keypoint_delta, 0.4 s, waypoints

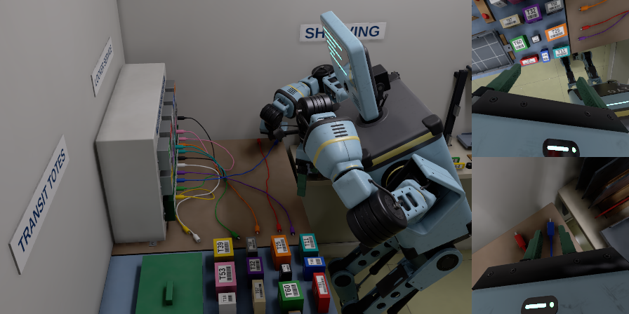R 167 1019 1769, 15 82 55, 96 0 -27, 32. L 189 722 1031, 0 100 1, 41 0 91, 110. Base. Camera 1056, 0 53 85, 100 1 0

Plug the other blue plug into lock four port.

R502522510500500500500500500 L500500500499500499500500499 B500500500
